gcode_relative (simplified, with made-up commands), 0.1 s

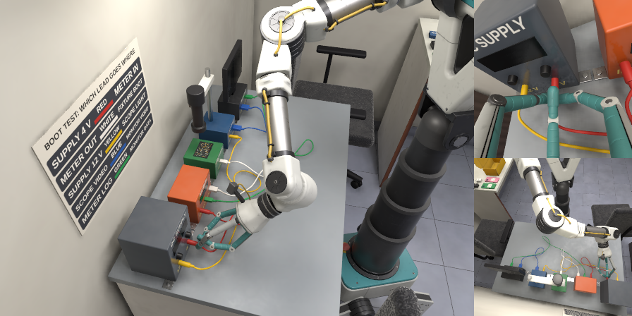R 638 114 838, 78 -1 -63, -56 -45 -69, 10, tips 0 -4 197, 5 9 196, 18 -10 179. Base. Camera 625 592 1635, -12 -69 -71, -99 16 0

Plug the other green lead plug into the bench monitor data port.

G91 G1 X0.8 Y-0.4 Z-0.4 A0.0 B0.0 C0.0 S8.1
